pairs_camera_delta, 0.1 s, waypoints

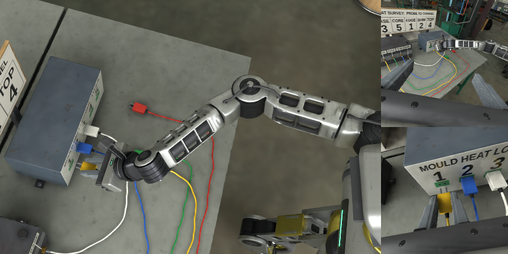R -257 101 1070, -81 6 58, 23 -88 42, 24. L 92 391 647, -49 -65 59, 87 -40 28, 110. Camera 1108, 11 -41 -91

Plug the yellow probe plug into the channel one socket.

R: position x=-8 y=+1 z=+6 rotation rx=+0.0 ry=-0.3 rz=-0.6 grip=-24 | L: position x=+0 y=+0 z=+0 rotation rx=+0.0 ry=+0.0 rz=+0.0
